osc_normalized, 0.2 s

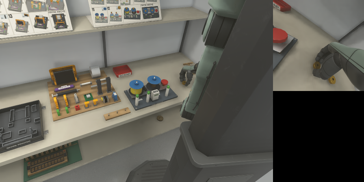R 555 -180 24, 0 -1 -100, 99 14 0, 34, tips 19 30 149, 31 83 150, 8 83 150, -13 48 80. Base. Camera -332 297 747, 74 -11 -67, -10 -99 6

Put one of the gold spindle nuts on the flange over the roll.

[-0.003, -0.001, -0.016, 0.000, 0.000, 0.000, 0.51, -0.003, -0.008, 0.000, 0.000, 0.008, 0.000, 0.000, -0.003, 0.000, 0.000, 0.006, -0.001, 0.000, 0.000, 0.000]
